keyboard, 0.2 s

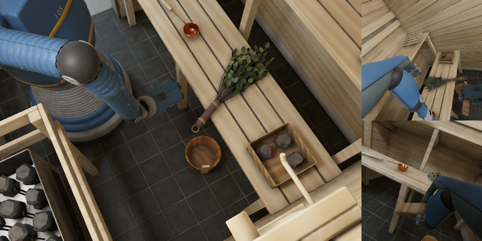R -53 1362 670, 11 95 31, 82 -26 50, 23, tips 26 44 198, 27 113 199, 11 72 101, -18 68 90. L -9 817 838, 0 100 0, -96 0 29, 154, tips 26 17 196, 37 -167 198, 7 -168 200, -22 -169 194. Camera 1903, 0 93 37, 100 0 0

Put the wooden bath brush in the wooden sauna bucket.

R> d2 f42 s23 k6 l3 x16 L> w1
